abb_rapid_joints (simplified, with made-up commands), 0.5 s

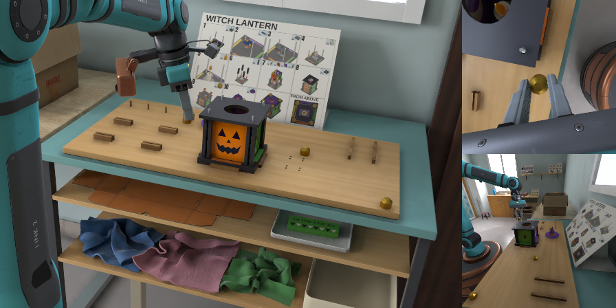R joints -4 -4 110 -14 69 -109, 629 -13 149, 11 -22 -97, -89 -46 0, 24. Camera -422 -457 607, 86 27 -44, 33 -94 7
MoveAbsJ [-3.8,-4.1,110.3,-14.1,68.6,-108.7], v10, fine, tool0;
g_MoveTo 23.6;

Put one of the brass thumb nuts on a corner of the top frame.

MoveAbsJ [2.3,-4.4,106.3,-7.5,65.4,-152.5], v150, fine, tool0;
g_MoveTo 0.3;
